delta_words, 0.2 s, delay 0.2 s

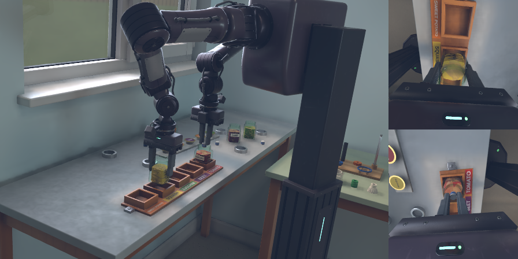R 85 496 1492, 0 100 0, 87 0 -49, 15. L -54 517 1244, 0 100 0, -87 0 49, 56. Base. Camera 1421, 3 29 96, 100 -9 0

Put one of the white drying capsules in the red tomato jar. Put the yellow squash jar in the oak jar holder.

R down 14 close 5 L right 0 close 11 B500500500
